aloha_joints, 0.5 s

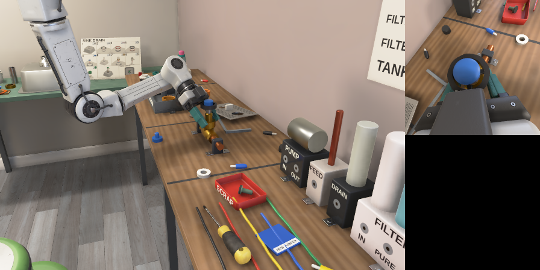R joints -50 6 26 95 -47 -92 78, 783 -5 82, 36 -61 -71, -86 -52 0, 57. Torso joints 562. Camera 408 -967 497, 31 86 -41, 94 -35 -1
[-0.866, 0.100, 0.453, 1.652, -0.819, -1.600, 1.354, 0.61, 0.562]

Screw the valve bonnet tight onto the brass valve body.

[-0.944, -0.248, 0.539, 2.012, -0.331, -1.157, 0.655, 0.61, 0.562]
